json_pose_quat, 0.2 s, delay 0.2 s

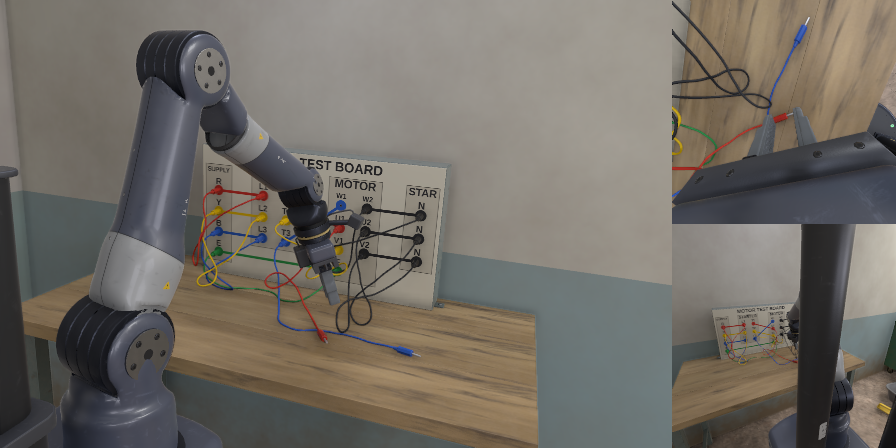R 484 -148 105, 16 -27 -95, -85 -52 0, 28. Base. Camera -459 -458 503, 92 30 -25, 32 -94 5
{"arm": {"position": [0.484, -0.148, 0.105], "rotation": [0.076, 0.861, -0.484, 0.138], "gripper": 0.028}, "base": [0.000, 0.000, 0.000]}

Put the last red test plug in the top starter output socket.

{"arm": {"position": [0.477, -0.144, 0.101], "rotation": [0.105, 0.774, -0.611, 0.133]}}
